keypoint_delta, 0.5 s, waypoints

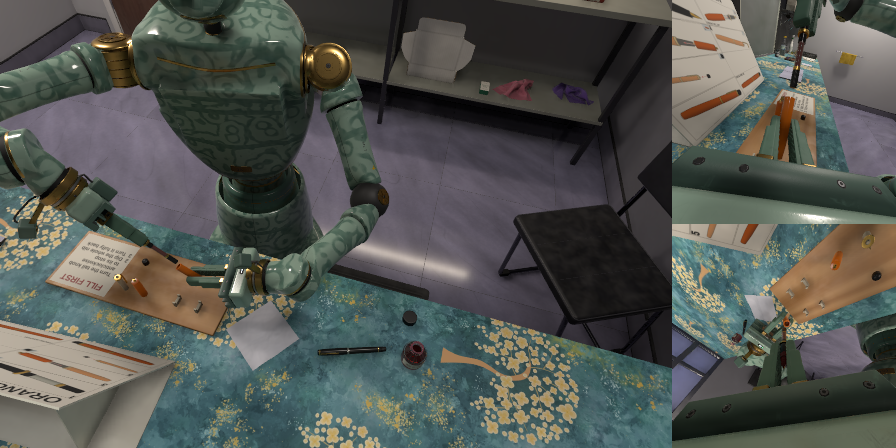R -337 586 420, 57 82 -7, -59 47 65, 8. L -261 703 410, -98 17 10, 11 3 99, 13. Base. Camera 1563, 2 79 61, 100 -3 0

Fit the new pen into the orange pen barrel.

R500500500497502503503498497 L504506502496479486499480510 B500500500
